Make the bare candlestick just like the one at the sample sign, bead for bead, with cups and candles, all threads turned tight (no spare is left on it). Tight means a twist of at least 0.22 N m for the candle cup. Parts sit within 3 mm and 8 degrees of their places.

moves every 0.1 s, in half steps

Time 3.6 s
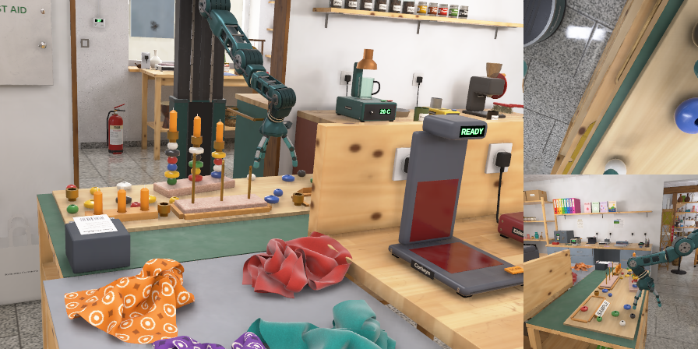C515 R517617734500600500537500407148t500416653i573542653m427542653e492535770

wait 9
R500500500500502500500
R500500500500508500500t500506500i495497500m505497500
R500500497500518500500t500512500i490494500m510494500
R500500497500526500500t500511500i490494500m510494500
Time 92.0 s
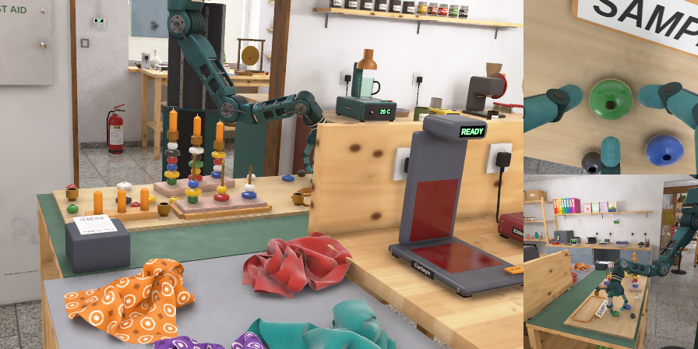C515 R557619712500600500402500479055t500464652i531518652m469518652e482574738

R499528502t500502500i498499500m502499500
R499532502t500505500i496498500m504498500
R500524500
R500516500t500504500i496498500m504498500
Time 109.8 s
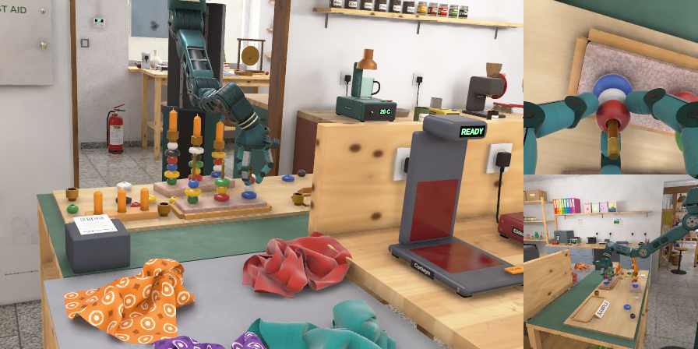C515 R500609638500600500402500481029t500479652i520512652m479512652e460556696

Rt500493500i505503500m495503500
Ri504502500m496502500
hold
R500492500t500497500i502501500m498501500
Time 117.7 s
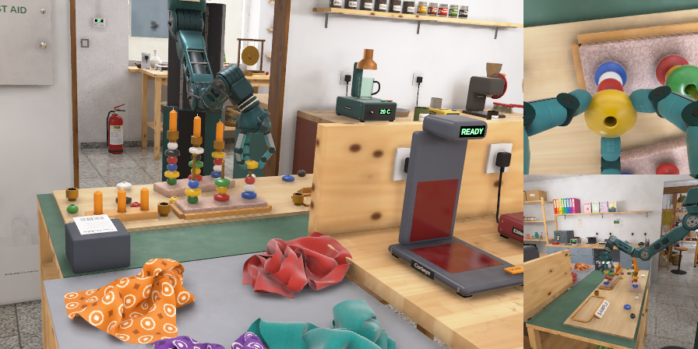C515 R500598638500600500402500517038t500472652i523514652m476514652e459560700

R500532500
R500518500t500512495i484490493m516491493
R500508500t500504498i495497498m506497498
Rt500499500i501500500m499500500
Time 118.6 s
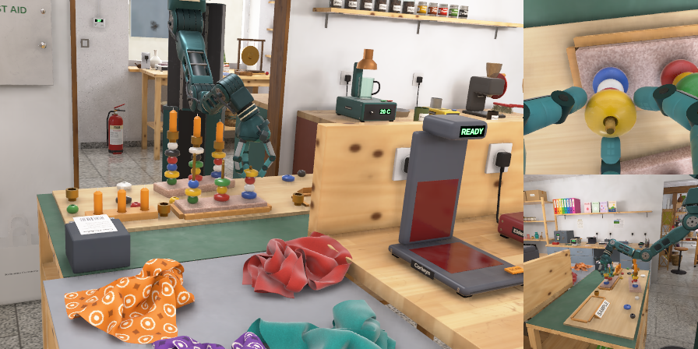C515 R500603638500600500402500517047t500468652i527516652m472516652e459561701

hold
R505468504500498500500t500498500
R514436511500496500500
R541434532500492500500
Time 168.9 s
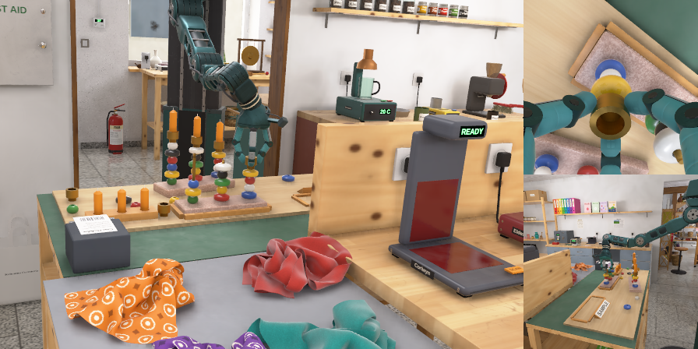C515 R500594638500600500411500455029t500477652i519511652m480512652e462536690

R499500502500604500500t500511496i487493494m514492493
R499500502500612500500
R499500502500614500500
R499500502498614499500
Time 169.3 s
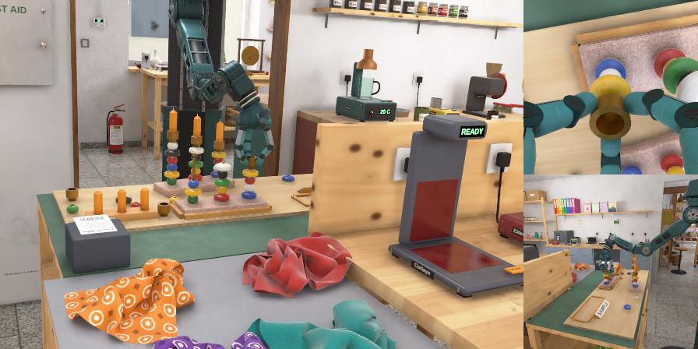C515 R499594638500600501406500534028t500477652i519511652m480511652e459552701

R500500503498606499500t500507498i492496497m508495497
R502498501500584500500t500501500i499499500m501499500
R502498501500558500500t500499500i501500500m499500500
R500500500499528502500t500499500i501501500m499501500
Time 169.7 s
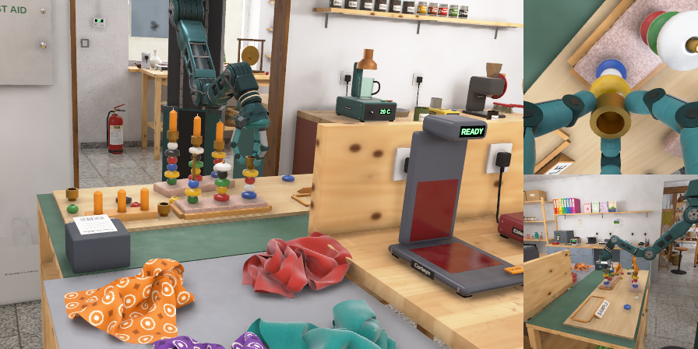C515 R500594638501600500437501577032t500476653i521512653m479512653e461558708

R502500501499500502500t500498499i501501499m499501499
R500502500500472503500t500497499i502501499m498501499
R499502502502444501500
R497500500500414500500
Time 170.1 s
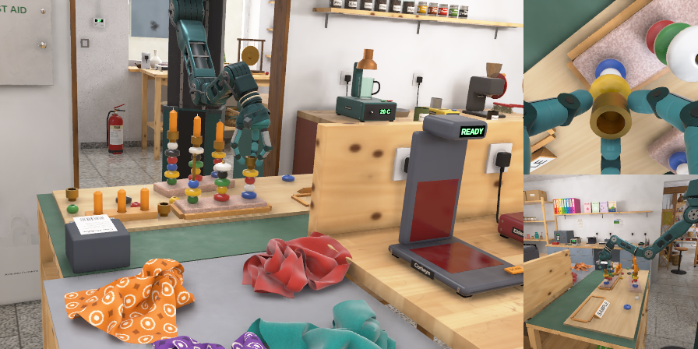C515 R500594638500600500423500564036t500473652i522513652m477513652e460557706

R498500499500394500500i501501500
R500500497501386498500i501501501
R501498498501384498500
R501498498501384498500t500500501
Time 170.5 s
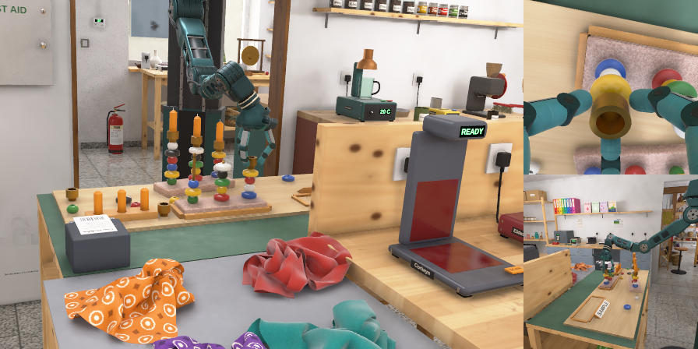C515 R499594638500600500401500489038t500473652i524514652m477513652e459547697

R501500498500394500500t500503501i497498500m503498501
R500498500500416500500t500504501i495497500
R499498502500444500500t500506500m504498500
R499498502501472498500t500501500i495497500m505497500
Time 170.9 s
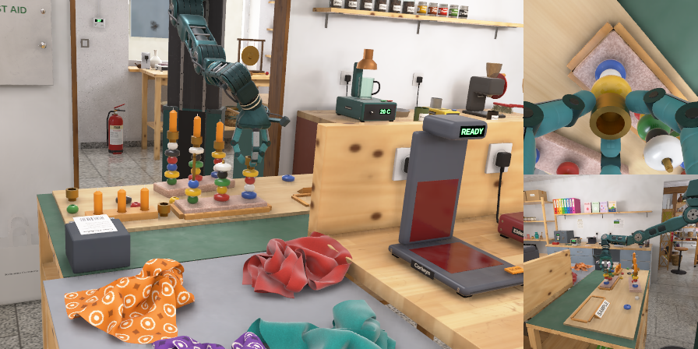C515 R500594638500600500427500432031t500476653i520512653m479512653e463530688

R500500500500500500500t500503499i498499499m503499499
R500500500500530500500t500507497i492496496m507496497
R500500500500556500500t500511495i488493493m512493493
R498500499500584500500t500512495i485491493m515492493
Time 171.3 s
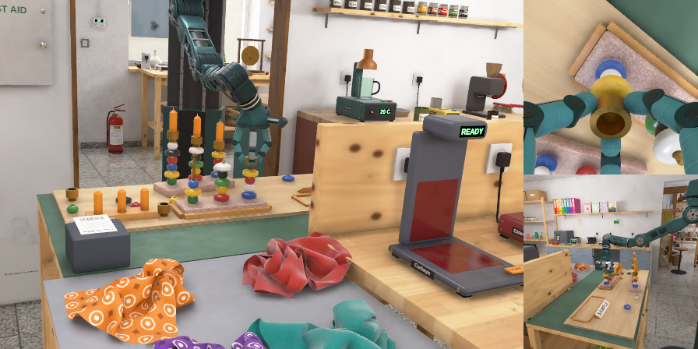C515 R500594638500600500411500454028t500478652i519511652m480511652e462536690

R500500500500602500500i486492493m514492493
R499498502500610500500
R499498502500614500500
R499500502500616500500
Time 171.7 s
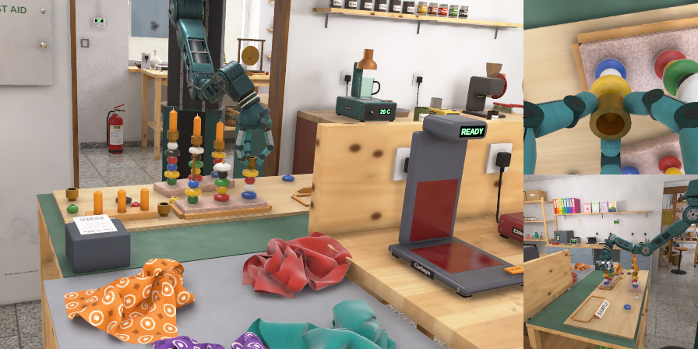C515 R499595638500600501405499532028t500478652i519511652m480511652e459552701

R499498502498608499500t500508497i491495496m509495496
R500498503498586499500t500502499i498499499m502499499
R502498501499560502500t500499500i501500500m499500500
R500498500499532502500t500499500i501501500m499501500
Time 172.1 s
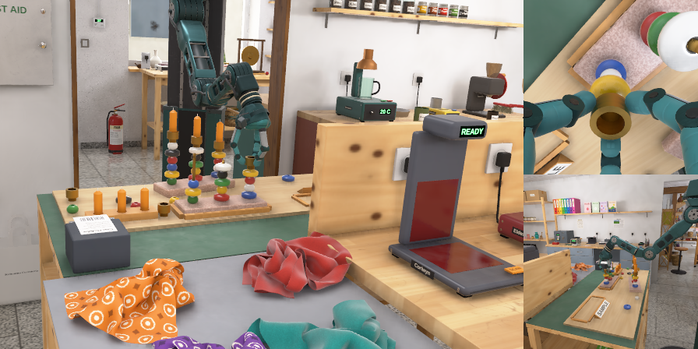C515 R500594638500600500436500577031t500476653i521512653m479512653e461558708

R500500500500504500500t500498500i501501500m499501500
R499502502500472500500t500497500i502501500m498501500
R499502502502444501500t500497500i502501500m498501500
R500500500502416501500
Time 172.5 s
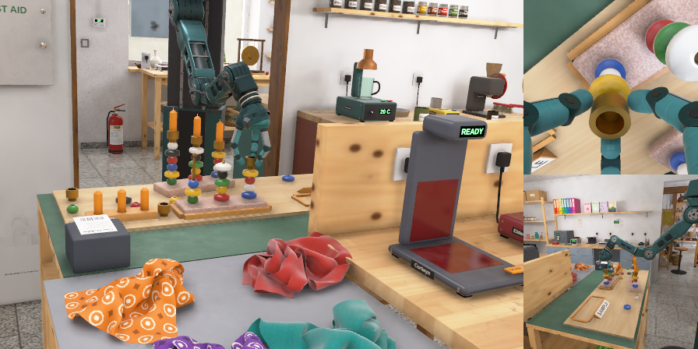C515 R499595638500600500419499558037t500473653i522513653m477513653e460557707

R500500500500396500500
R500500500501388498500i501501500
R500500497501386498500
R500498497501386498500
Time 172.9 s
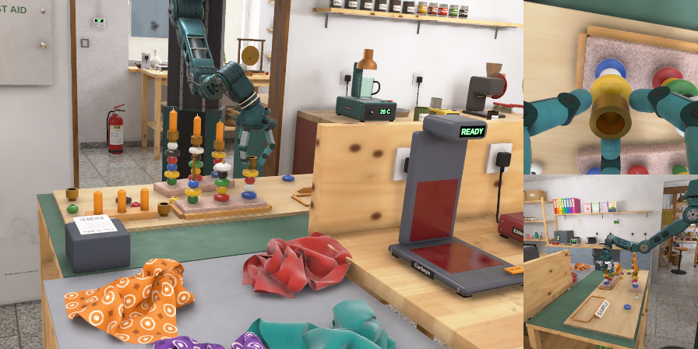C515 R499595638499600500402499481038t500473653i524514653m476514653e460548697

R501498498501392498500t500505500i496498500m504498500
R501498498501414498500t500506500i495497500m505497500
R502498501500438500500t500506500m505497500
R499500502500468500500t500501499i495497499m501499499
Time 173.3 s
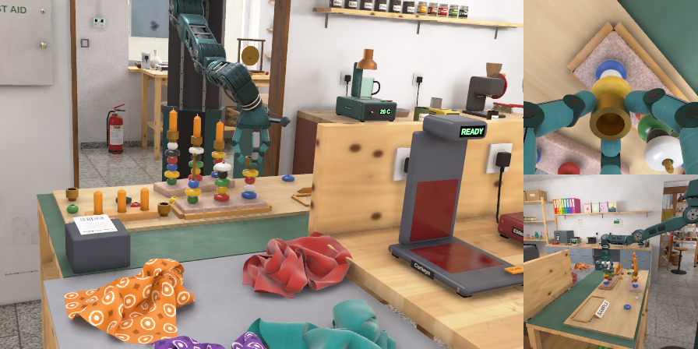C515 R500595638500600500425500434031t500477653i520512653m479512653e463529687

Rt500503499i497498499m504498498
Rt500507497i492495496m509495496
R499500502t500510496i489494495m512493495
hold
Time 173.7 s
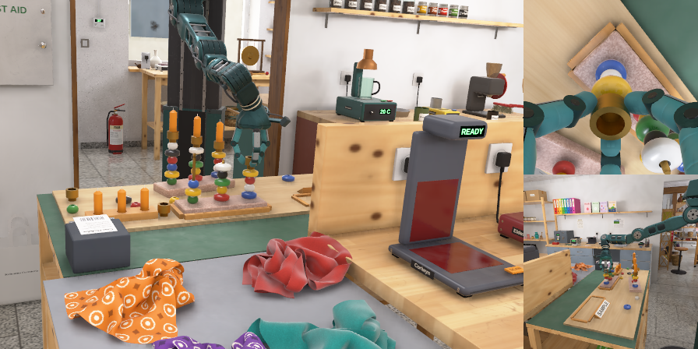C515 R500595638500600500428500431028t500478653i519511653m480511653e464526686

hold
R500500500500524500500
R500500500500550500500
R497498500498578499500
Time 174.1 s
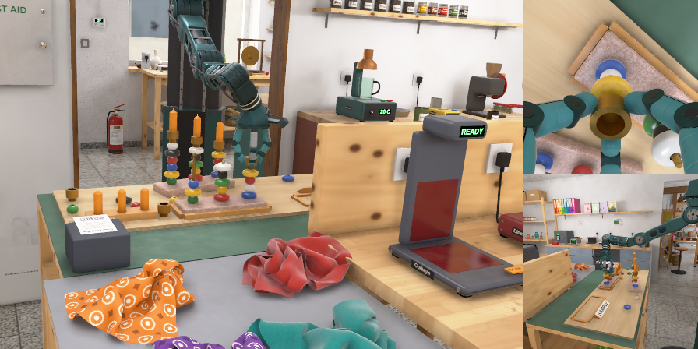C515 R500595638500600500414500449028t500478652i519511652m480511653e462534689

R499500502500598500500t500510496i488493494m513493494
R499500502500610500500t500509497i489494495m511494495
R499500502500612500500t500510496i488493494m512493494
R499498502498614499500t500511495i486492493m514492493
